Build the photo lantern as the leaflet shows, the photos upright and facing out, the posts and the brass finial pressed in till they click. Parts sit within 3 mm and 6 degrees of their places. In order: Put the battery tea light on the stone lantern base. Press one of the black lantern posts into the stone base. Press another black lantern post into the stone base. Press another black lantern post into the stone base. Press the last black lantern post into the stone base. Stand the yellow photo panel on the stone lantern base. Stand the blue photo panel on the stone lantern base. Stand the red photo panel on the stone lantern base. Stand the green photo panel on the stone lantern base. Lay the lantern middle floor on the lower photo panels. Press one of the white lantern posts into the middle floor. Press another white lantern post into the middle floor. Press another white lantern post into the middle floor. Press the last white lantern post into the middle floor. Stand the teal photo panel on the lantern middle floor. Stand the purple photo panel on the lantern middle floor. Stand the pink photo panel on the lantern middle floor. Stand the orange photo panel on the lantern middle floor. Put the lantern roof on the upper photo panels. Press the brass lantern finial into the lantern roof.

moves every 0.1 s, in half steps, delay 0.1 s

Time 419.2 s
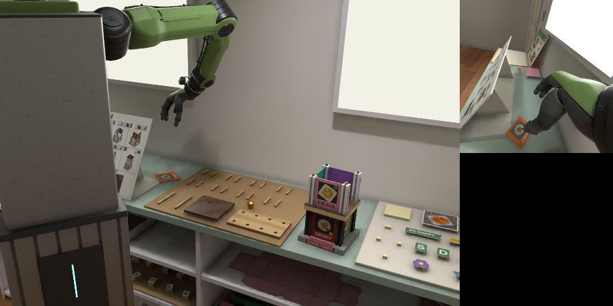C521 R452615628474595484437496577067t515506625i524588626m506588625r490540566e496520569

R593566456507494489500
R593564453507498489500
R595562452509502487500
R596560449509506487500
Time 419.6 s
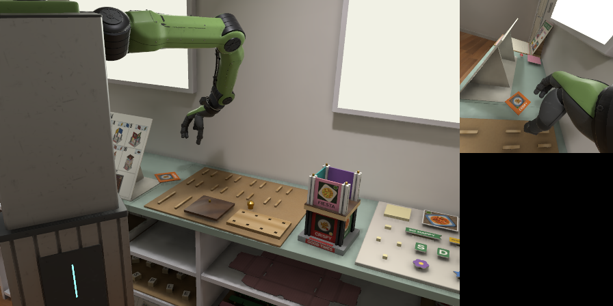C521 R470627620481597488434497575067t515506625i524588626m506588625r490540566e500527563

R596556446507510489500
R595554445507514489500
R595554445509516487500
R592552444508518486500
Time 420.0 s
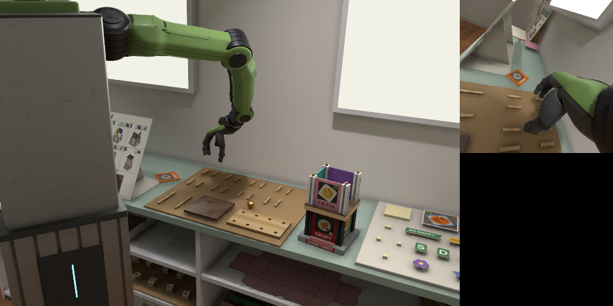C521 R491640610489599494439497579067t515506625i524588626m506588625r490540566e505537550

R590550443506520487500
R574540453504518488500
R556530465504514491500
R532518480503508493500
